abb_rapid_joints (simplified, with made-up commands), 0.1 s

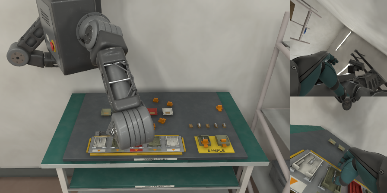R joints -23 66 -62 124 -53 -15 67, 110 -135 58, 10 18 -98, 48 85 20, 22, tips 15 21 125, 15 73 126, 6 43 74, -10 40 66. L joints -54 13 -7 138 155 -81 13, 146 147 518, -40 -20 90, -79 57 -22, 96, tips 15 12 123, 21 -106 124, 4 -106 125, -13 -107 122. Torso joints 567. Base. Camera -232 -989 873, 42 73 -54, 87 -50 0
T_ROB_R: MoveAbsJ [-22.9,66.1,-62.2,123.9,-53.3,-14.8,66.9], v10, fine, tool0;
T_ROB_R: g_MoveTo 22.0;
T_ROB_R: Set_thumb [15.2,21.1,124.5];
T_ROB_R: Set_index [15.3,73.0,125.5];
T_ROB_R: Set_middle [6.3,43.2,74.3];
T_ROB_R: Set_ring [-9.9,40.4,65.6];
T_ROB_L: MoveAbsJ [-54.4,12.6,-6.7,138.0,154.5,-80.7,12.6], v10, fine, tool0;
T_ROB_L: g_MoveTo 96.0;
T_ROB_L: Set_thumb [15.1,12.0,123.1];
T_ROB_L: Set_index [21.1,-105.7,124.2];
T_ROB_L: Set_middle [4.0,-106.2,125.3];
T_ROB_L: Set_ring [-12.5,-106.9,121.5];
Set_torso [566.7];
Set_base [0.0,0.0,0.0];

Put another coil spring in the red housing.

T_ROB_R: MoveAbsJ [-14.3,68.6,-71.3,128.0,-38.2,-21.8,54.8], v400, fine, tool0;
T_ROB_R: g_MoveTo 21.4;
T_ROB_R: Set_thumb [15.6,21.4,124.5];
T_ROB_R: Set_index [15.2,72.8,125.5];
T_ROB_R: Set_middle [6.3,43.3,74.5];
T_ROB_R: Set_ring [-9.8,40.4,65.2];
T_ROB_L: Set_thumb [15.0,11.9,123.1];
Set_base [-0.1,0.0,0.0];
